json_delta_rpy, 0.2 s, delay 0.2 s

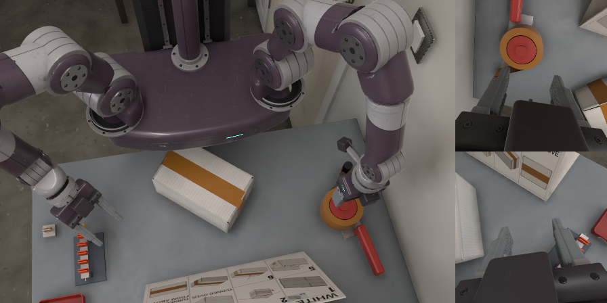R 291 -253 187, 45 47 -76, 71 -70 0, 60. L 315 320 197, -5 1 -100, 13 -99 -1, 60. Base. Camera 609 -41 1205, -41 9 -91, 18 98 1

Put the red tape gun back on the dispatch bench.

{"right": {"position": {"x": 0.3, "y": 0.2, "z": 0.0}}, "left": {"position": {"x": 0.5, "y": 0.4, "z": -0.3}}}
